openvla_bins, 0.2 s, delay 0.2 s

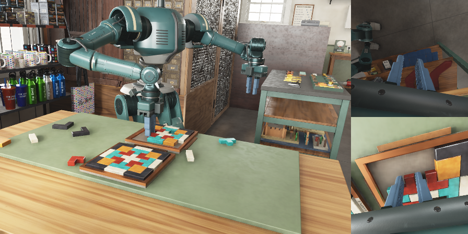R -93 53 1070, -4 96 29, 37 -26 89, 24. L 354 -120 1355, -4 96 29, 65 25 -72, 24. Base. Camera 403, 5 -96 -29

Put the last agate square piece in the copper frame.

127 118 124 128 128 128 115 128 128 128 128 128 128 55 128 128 128
